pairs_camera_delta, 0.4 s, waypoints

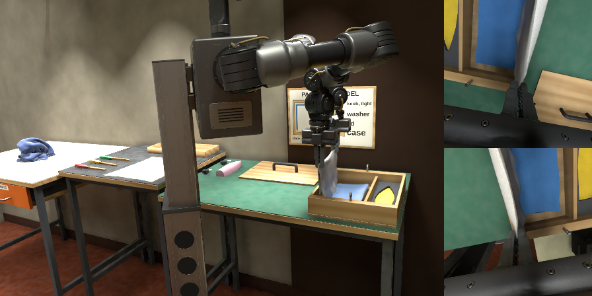R 335 54 1254, 7 97 23, 87 6 -49, 4. L 441 5 1433, 7 97 23, -87 -6 50, 4. Base. Camera 535, -7 -97 -23

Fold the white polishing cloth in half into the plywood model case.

R: position x=+25 y=+50 z=-1 rotation rx=+0.2 ry=+0.2 rz=-0.2 grip=-4 | L: position x=+25 y=+48 z=-2 rotation rx=+0.0 ry=+0.2 rz=-0.2 grip=-3 | base forward=+0 left=+0 turn_left=+0.0
